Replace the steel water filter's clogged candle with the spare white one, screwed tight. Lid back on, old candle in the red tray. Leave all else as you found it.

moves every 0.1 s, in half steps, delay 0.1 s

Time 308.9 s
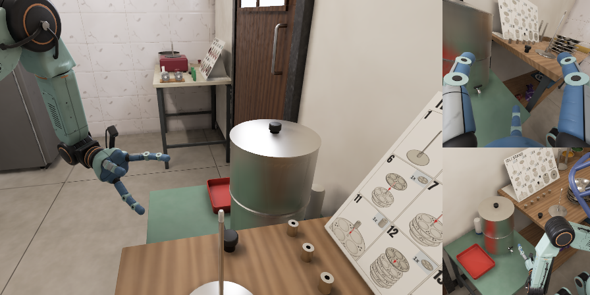C528 R449589378586507449449527418142t500418647i571541647m429541647e403502381

hold
R495500496506506503500
R490502490517516506500
R479504484533530509500
R465506483549544513500
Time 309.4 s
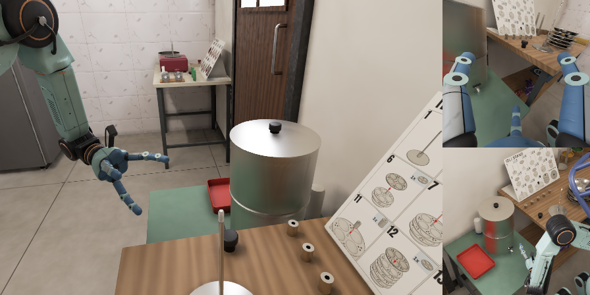C528 R445590375576521438435538434142t500418647i571541647m429541647e403498379

R452506493560552516500
R444506507565554516500
R438504525566556515500
R434498541566556517500
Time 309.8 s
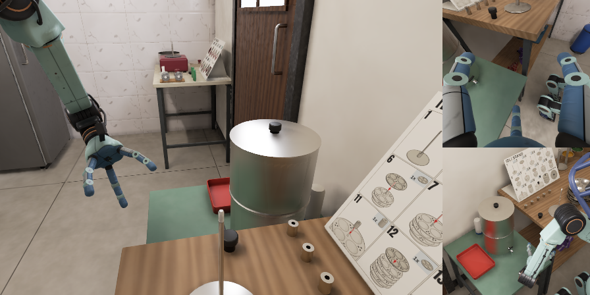C528 R434592376549555432416549480142t500418647i571541647m429541647e402485368

R434488557566556517500
R435480570565558516500
R439470582563558517500
R446460587558554517500
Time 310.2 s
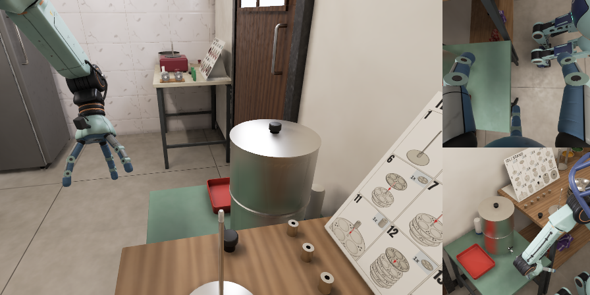C528 R419589391516587454414536537142t500418647i571541647m429541647e401474356

R456454579551546517500
R467456567542538513500
R477464553531530510500
R486474536521520509500
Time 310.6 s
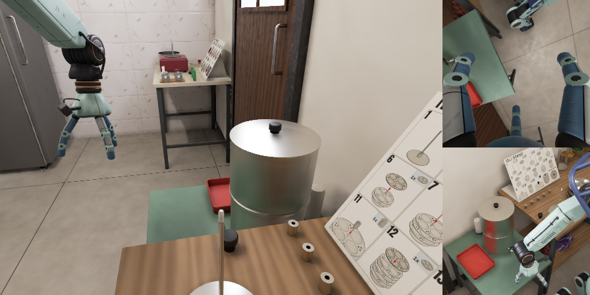C528 R410580407498598481428512568142t500418647i571541647m429541647e399469347

R493484520513510506500
hold
hold
hold
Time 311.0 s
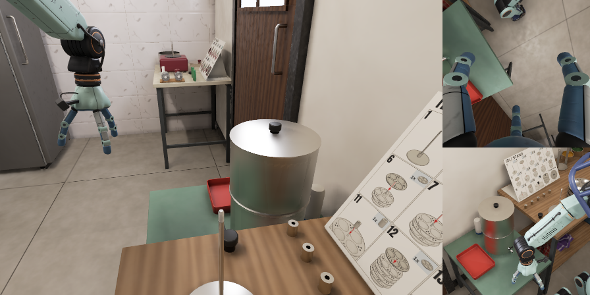C528 R409578410495599487431506572142t500418647i571541647m429541647e399468346

R500496500
R500486500e497486499
R500474500e497472502
R500464500e495460503
R500454500e495456499
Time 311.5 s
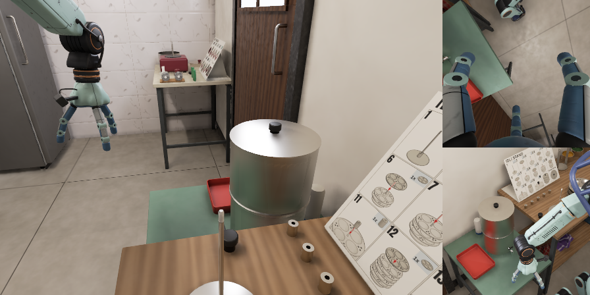C528 R409574410495599487431506572142t500418647i571541647m429541647e399462346

R501446502e493454495
R501452502e496458498
R500460500e497460499
R500462500e497460499
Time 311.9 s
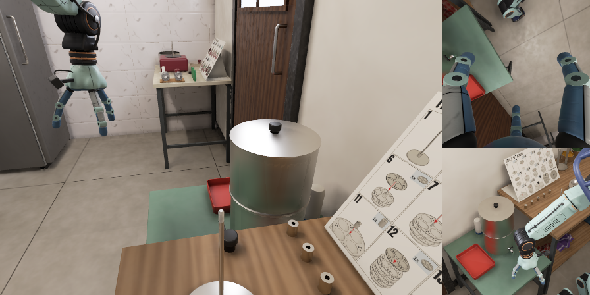C528 R410563410495599487431506572142t500418647i571541647m429541647e398453345

R502460499e497460499
R502458499e497458499
R500458500e498458501
R501460502e498458501
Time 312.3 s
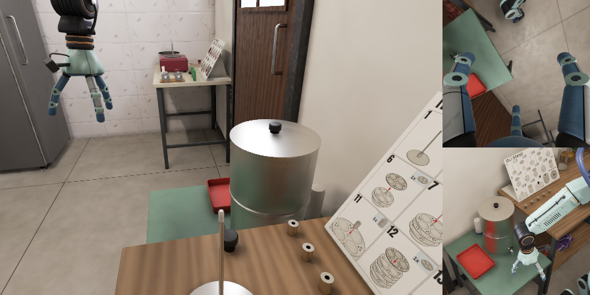C528 R410554410495599487431506572142t500418647i571541647m429541647e397444345

R501460502e498458501
R500460500502500499500e498456501
R500462500e498454504
R500464500e500454507
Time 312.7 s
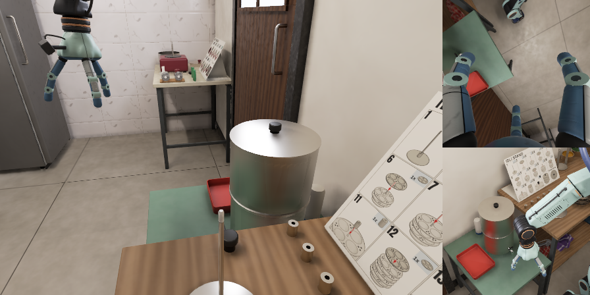C528 R410545410496599488431506572142t500418647i571541647m429541647e397434345

R500470500e500454512
R499482498498500501500e500466512
R497494499
hold
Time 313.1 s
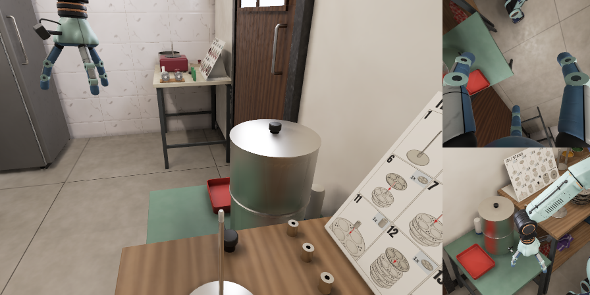C528 R410540410495599487431506572142t500418647i571541647m429541647e397427348

hold
hold
hold
R523502500503514498500t500507500i494497500m506497500
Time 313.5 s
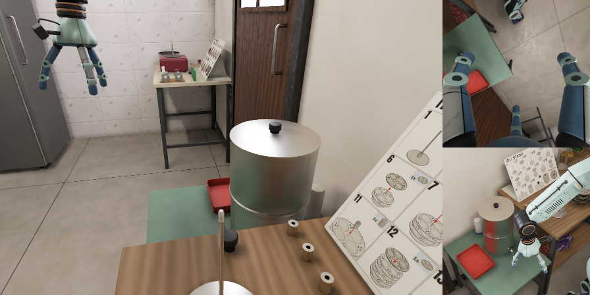C528 R409540410495599487431506572142t500418647i571541647m429541647e397428348

R546504499507530496500t500512500i490494500m510494500
R574506496511546496500t500511500i490494500m510494500
R600506493515560494500t500509499i491495499m509495499
R612506486514568492500t500506500i491495500m509495500
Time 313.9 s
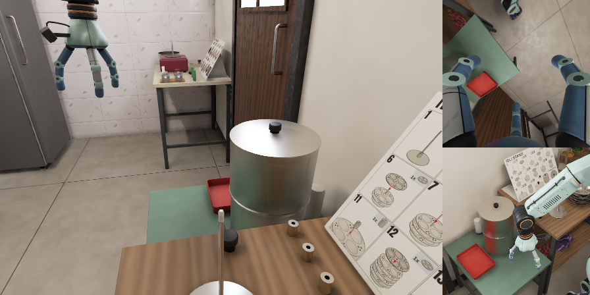C528 R422541409495600494452503588125t500430647i561535647m439535647e402428345

R612506479514568492500t500505500i490495500m510494500
R609504473516566491500t500506500i490494500m510494500
R610502466516564491500t500507500i490494500m510494500
R609500460516564491500t500508500i490494500m510494500
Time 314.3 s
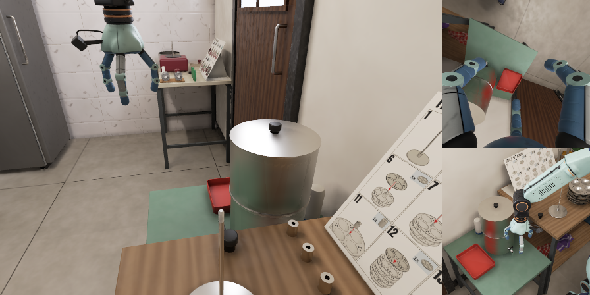C528 R446543405501600507501493600102t500437647i549529647m451528647e409428340

R607498457516564491500t500508500i490494500m510494500
R603496450516562491500t500508500i490494500m510494500
R600496444514560492500t500508500i490494500m510494500
R595494440514558492500t500509500i489494500m511494500
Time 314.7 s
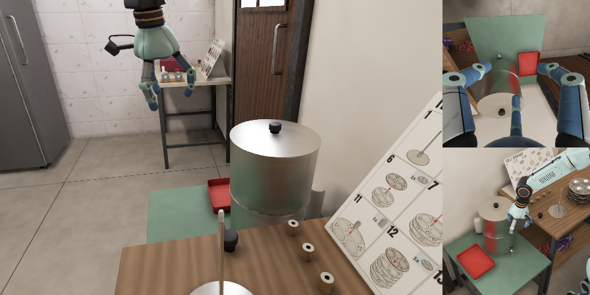C528 R472542393513598516551480584075t500448647i537521647m463521647e414428334

R592492435516558491500t500511500i490494500m510495500
R591492429516556491500t500512500i495497500m505497500
R586490425516554491500t500512500i496498500m504498500
R582488422516554491500t500505500
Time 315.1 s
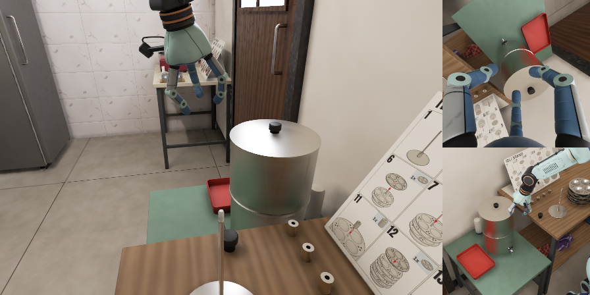C528 R490541380524595519576469557055t500460647i528516647m472516647e418428327

R576488419516554491500t500507498i488493496m512493496
R573486414517554490500t500505500i499500500m501500500
R571484410516552488500t500508498i492495497m508495497
R567484408515550489500t500502501i505503502m495503502
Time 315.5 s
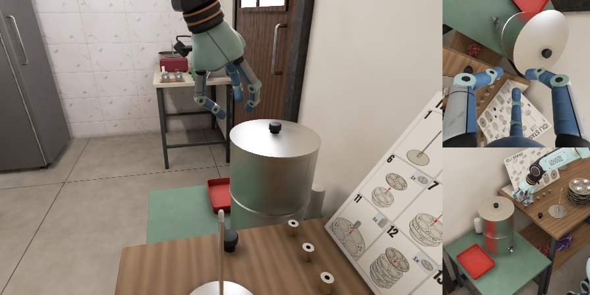C528 R510537359540590518590458513040t500469646i522513646m477513646e420428321

R560484408515548489500m496502501
R555482403516548488500
R549480402516546488500
R541482411515540489500
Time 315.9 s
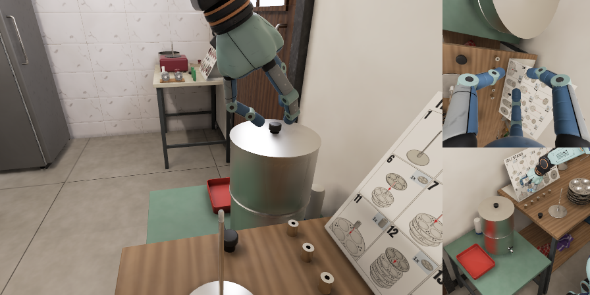C528 R521534341551585514585452480045t500469647i526515647m474515646e421427315

R533484425513534490500
R523488445507524492500
R513492462504516495500
R507496480502508496500
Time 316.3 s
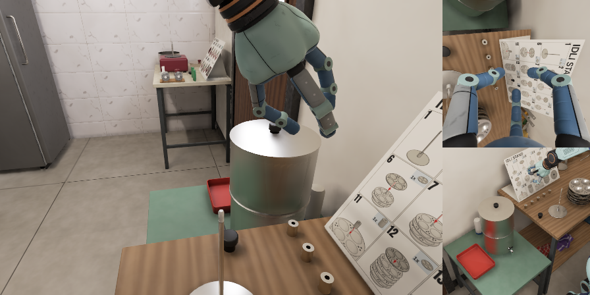C528 R528531327558581508575450458045t500469647i526515647m474515646e421427312

hold
hold
hold
hold
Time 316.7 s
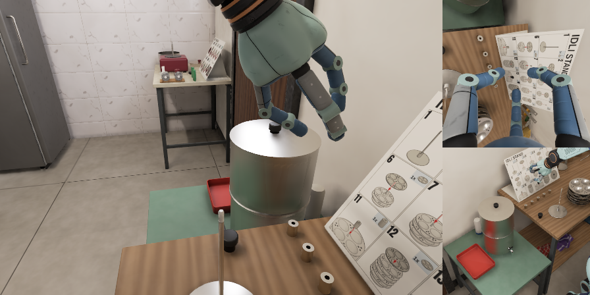C528 R528530325559580508574449456045t500469647i526515647m474515646e421427312

B500502500
B500505500
B500507500
B499509500
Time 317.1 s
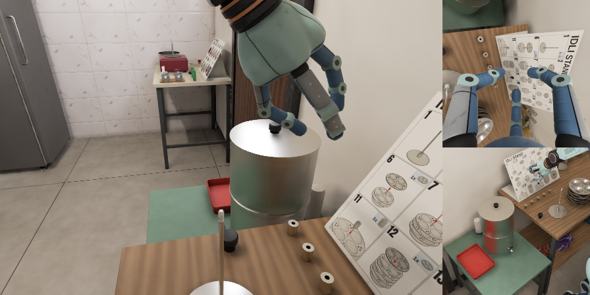C528 R528530327559580507574449456045t500469647i526515647m474515646e421427314

B499512500
B499514500
B499516500
B499518500
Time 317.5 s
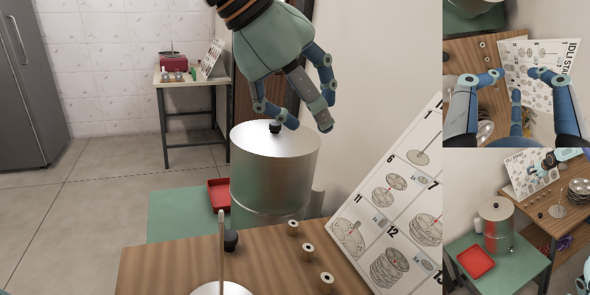C528 R526530333559580508574449456045t500469647i526515647m474515646e419427319

B499521500
B499523500
B498524500
B498526500
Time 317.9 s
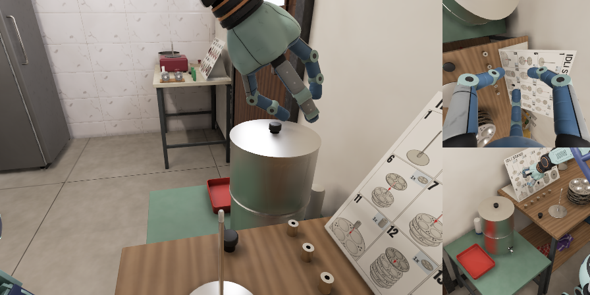C528 R525530342559580507574449456045t500469647i526515647m474515646e418427329

B498528500
B499529500
B498531500
B498533500
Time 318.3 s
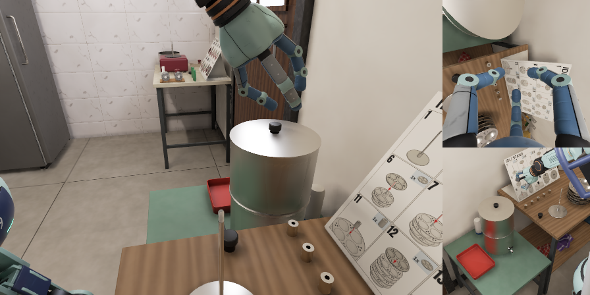C528 R522530356559580508574449456045t500469647i526515647m474515646e415427341

B498534500
B498535500
B498536500
B498537500
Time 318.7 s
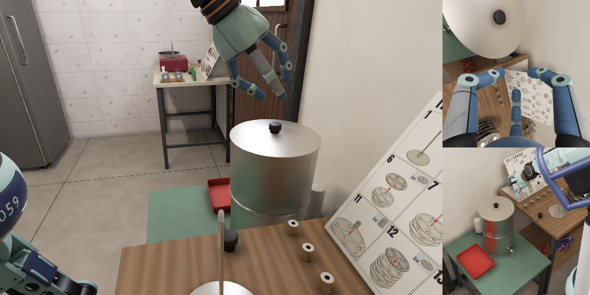C528 R519530369559580508574449456045t500469647i526515647m474515646e412427356

B498538500
B498539500
B497539500
B497540500
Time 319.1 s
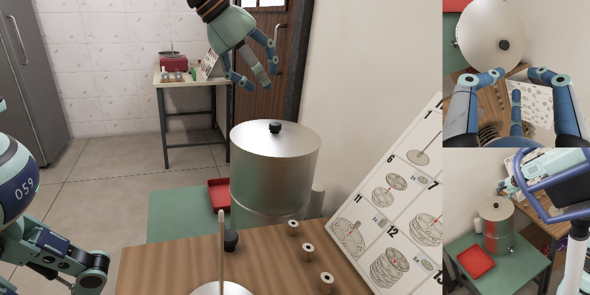C528 R516530388559580508574449456045t500469647i526515647m474515646e409427373

B498540500
B498540500
B498540500
B497540500
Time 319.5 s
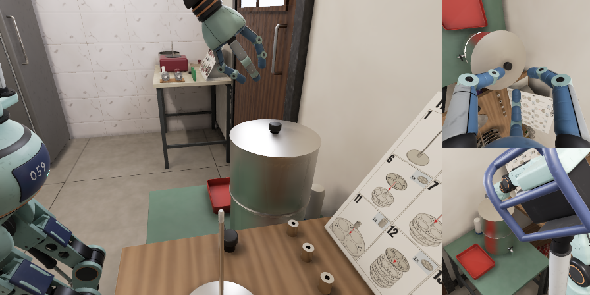C528 R513530404559580508574449456045t500469647i526515647m474515646e405427391

B497539500
B498539500
B498538500
B498538500
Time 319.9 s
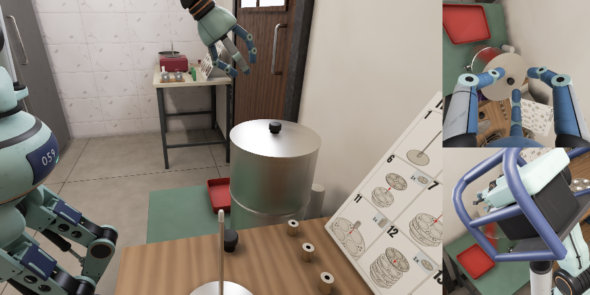C528 R509530422559580508574449456045t500469647i526515647m474515646e402427407

B498538500
R498500501 B498537500
B498535500
B498533500
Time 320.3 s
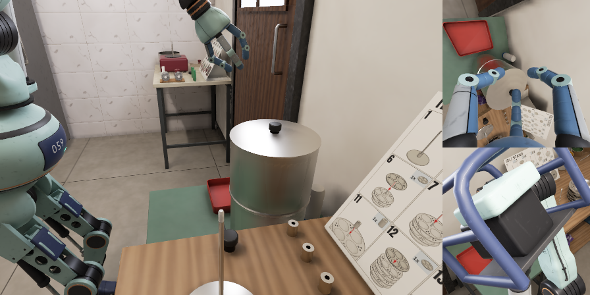C528 R506530438559580507574449456045t500469647i526515647m474515646e399427423

B498532500
B498531500
B498530500
B498528500
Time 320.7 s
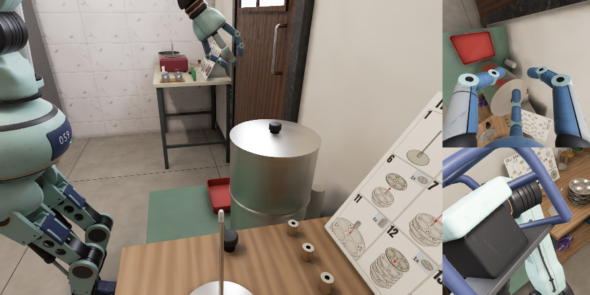C528 R503530450559580507574449456045t500469647i526515647m474515646e396427437

B498526500
B498524500
B499522500
B499520500
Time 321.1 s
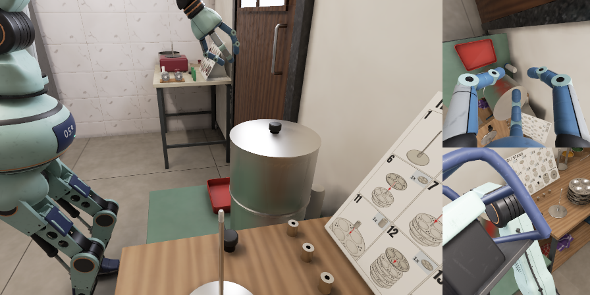C528 R501530460560580507574449456045t500469647i526515647m474515646e394427447

B499518500
B499516500
B499514500
B499512500
